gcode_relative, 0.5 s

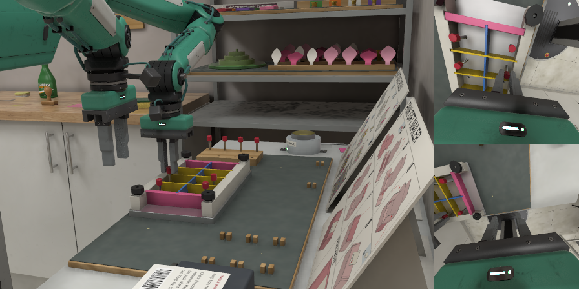R 361 -60 999, 0 0 -100, 0 -100 0, 40. L 359 172 905, 0 -1 -100, -100 0 0, 13. Base. Camera 800 -799 1231, -31 92 -25, 95 31 -4

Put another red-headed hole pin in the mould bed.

T2 G91 G1 X-0.2 Y0.2 Z-9.0 A0.0 B0.0 C0.0 S10.0
